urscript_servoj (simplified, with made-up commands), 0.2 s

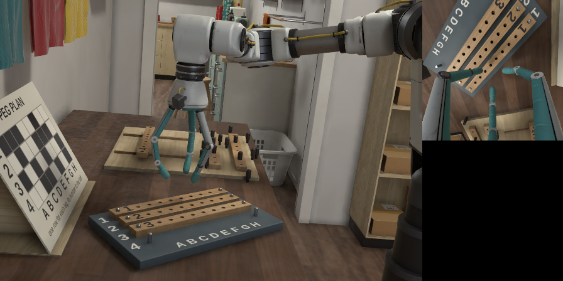R joints 78 26 -80 110 78 -98 121, 535 -10 84, 0 0 -100, 77 -64 0, 54, tips 0 -34 199, 29 17 200, -29 17 199. Torso joints 332. Base. Camera 471 1026 453, 1 -96 -27, -100 -3 9
servoj([1.3601, 0.4576, -1.3890, 1.9184, 1.3684, -1.7074, 2.1167])
rq_move(176)
set_thumb([0.000, -0.034, 0.199])
set_index([0.029, 0.017, 0.200])
set_middle([-0.029, 0.017, 0.199])
set_torso([0.332])
set_base([0.000, 0.000, 0.0000])

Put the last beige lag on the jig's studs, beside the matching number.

servoj([1.3636, 0.5939, -1.3748, 1.9109, 1.3847, -1.6851, 1.8457])
rq_move(175)
set_thumb([0.000, -0.033, 0.200])
set_middle([-0.029, 0.016, 0.199])
